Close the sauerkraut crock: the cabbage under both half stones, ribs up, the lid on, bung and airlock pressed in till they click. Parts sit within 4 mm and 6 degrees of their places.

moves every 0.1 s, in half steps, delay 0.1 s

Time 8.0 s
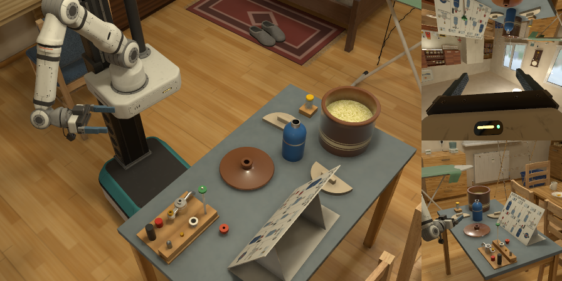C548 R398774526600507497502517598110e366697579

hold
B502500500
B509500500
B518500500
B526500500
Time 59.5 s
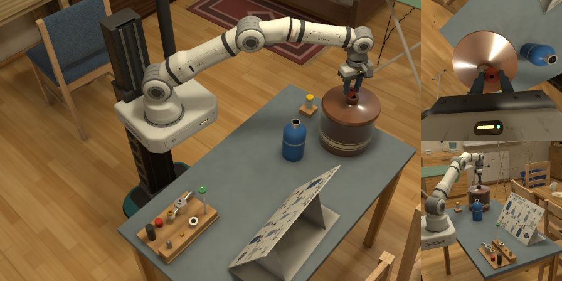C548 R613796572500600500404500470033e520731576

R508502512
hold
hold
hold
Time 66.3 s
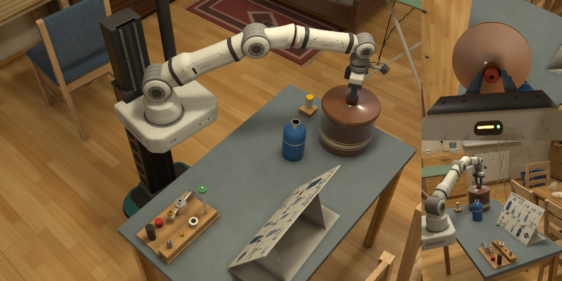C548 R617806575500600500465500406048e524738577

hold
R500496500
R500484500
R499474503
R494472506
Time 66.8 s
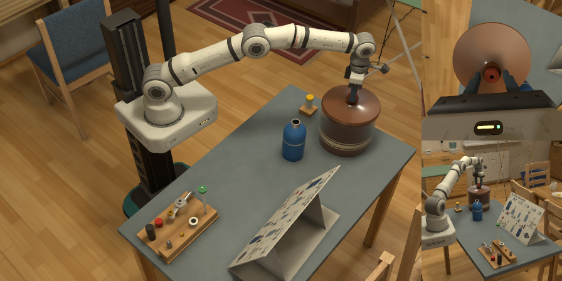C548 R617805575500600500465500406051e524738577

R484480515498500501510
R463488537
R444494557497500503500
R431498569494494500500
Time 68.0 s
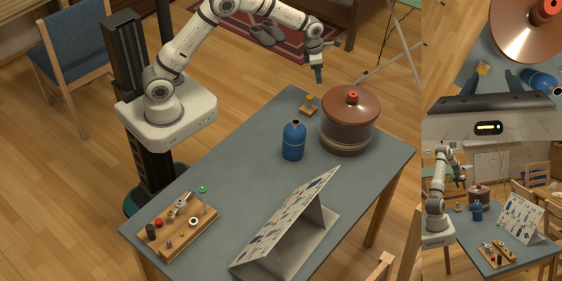C548 R588810609524597494492495400061e497705594

R457604545506486477500
R471600536506494486500
R490586522506496492500
R504558511
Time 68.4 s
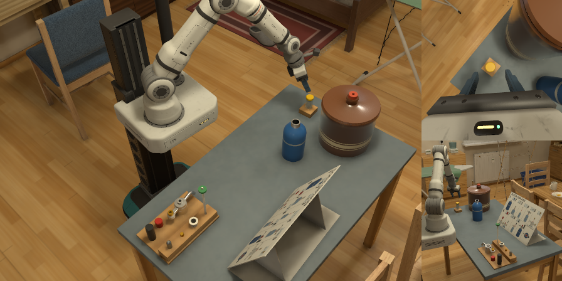C548 R580829618539592500503498400061e498707599

R508534504502500499500
R505512503
R502504499
hold
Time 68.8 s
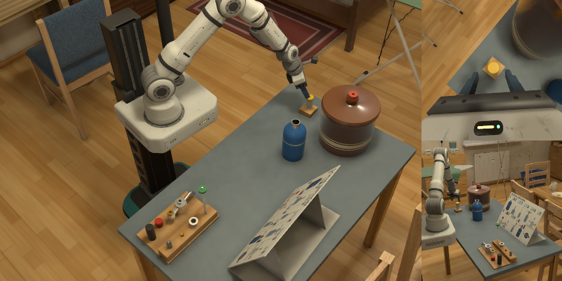C548 R581838619540591501503500400061e502711601

hold
hold
R505510496
R510520493
R517534493
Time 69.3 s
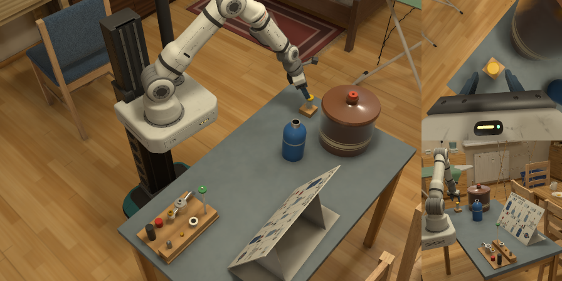C548 R582839619540591501503500400061e503712601

R517538495
R516538497
R516534499
R515526500
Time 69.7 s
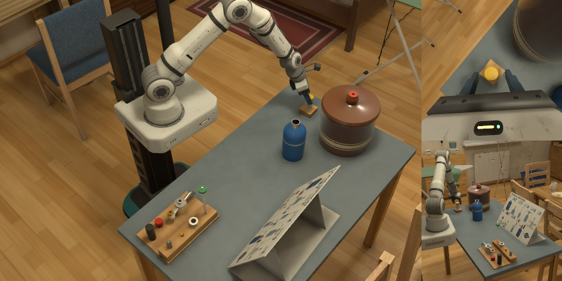C548 R585846618540591501503500400061e508717601

R508518500
R504508501
hold
R500500500
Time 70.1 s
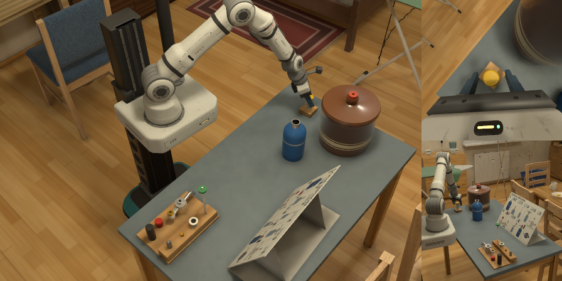C548 R587850618540591501503500400061e511721602

hold
hold
R500500500500500500460
R500500500500500500460
R500500500500500500460
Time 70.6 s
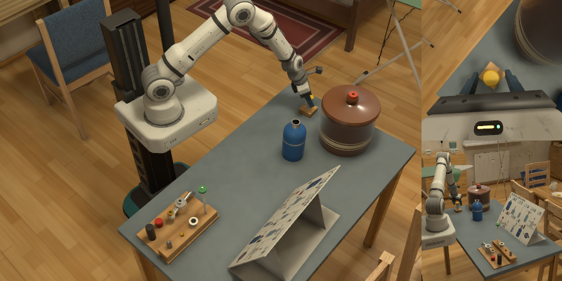C548 R587850618541591501503500400060e511721602

R500500500500500500460
R500500500500500500460
R500498500500500500462
hold
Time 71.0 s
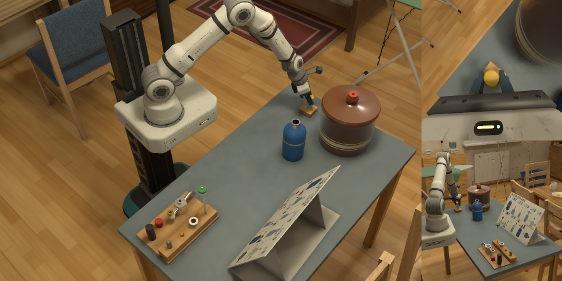C548 R587850618541591501503500400032e511721602

hold
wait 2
R498488501
R500472500
R499448498499500498500
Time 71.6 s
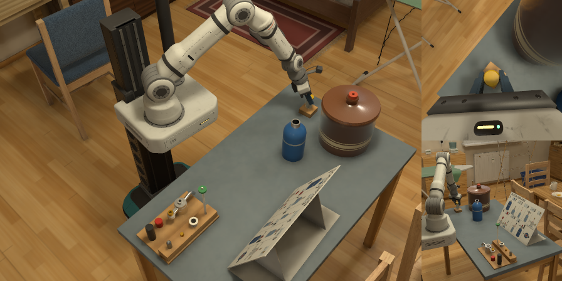C548 R587848618541591501503500400032e510721602

R503428495
R509402489500504500500
R514382485500508500500
R517370486500510500500
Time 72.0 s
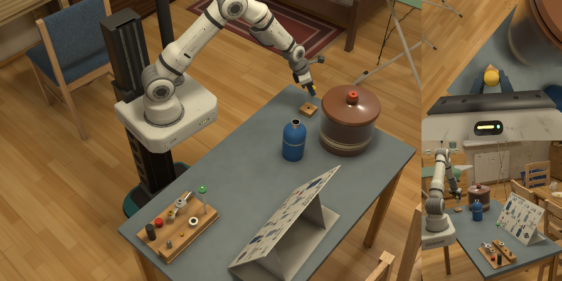C548 R588832617541591501502500400032e504713599

R516368491500510500500
R521370487501510502500
R528376477501508502500
R540386454
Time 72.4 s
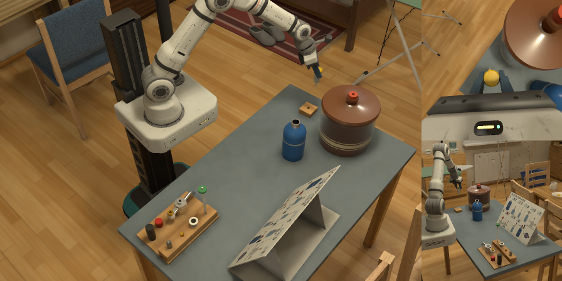C548 R591806614541591498495500400032e494702595

R549398437500500500500
R557416420499494498500
R564434409497492499500
R567452400498490501500
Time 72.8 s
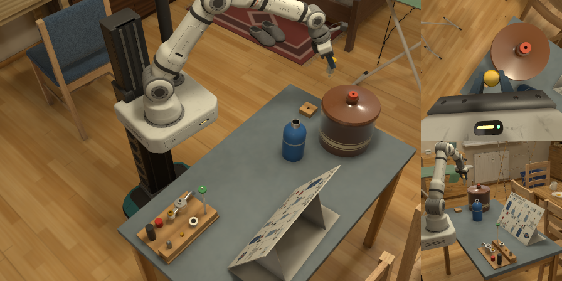C548 R601787601541591499496500400032e492700589

R567466398500490500500
R557482407499492498500
R545492423499494498500
R532500448
